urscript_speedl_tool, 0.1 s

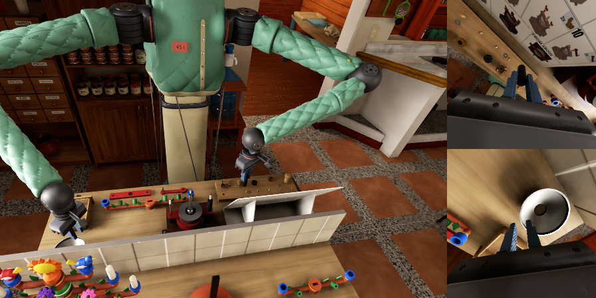R -464 889 516, 0 100 0, -31 0 -95, 20. L 166 803 765, 0 100 0, -75 0 -67, 18. Base. Camera 975, 6 65 76, 100 -9 0

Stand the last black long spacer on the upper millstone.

speedl(in_tool([-0.004, 0.004, 0.004, 0.00, 0.00, 0.00]), a=5) # right
rq_move(209) # right
speedl(in_tool([-0.052, 0.254, -0.086, 0.00, 0.00, 0.00]), a=5) # left
rq_move(234) # left
set_base([0.000, 0.000, 0.00])
